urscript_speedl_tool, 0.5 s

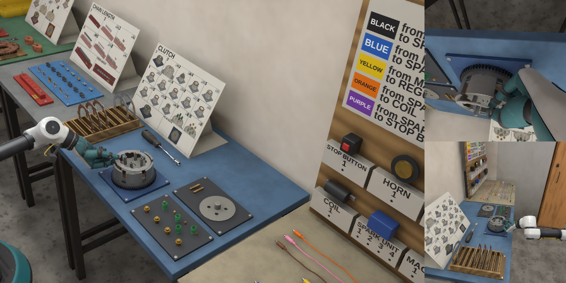R -251 902 1183, 100 -2 3, 1 99 17, 0, tips 15 41 125, 17 52 125, 7 45 62, -10 43 56, -22 42 51. Base. Camera 1852, 4 57 82, 100 -7 0

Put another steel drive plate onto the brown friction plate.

speedl(in_tool([0.006, 0.033, 0.001, 0.00, 0.00, 0.00]), a=5)
rq_move(255)
set_thumb([0.001, 0.002, -0.001])
set_index([0.000, 0.000, 0.000])
set_middle([0.000, 0.000, 0.000])
set_ring([0.000, 0.000, 0.000])
set_little([0.000, 0.000, 0.000])
set_base([0.000, 0.000, 0.000])
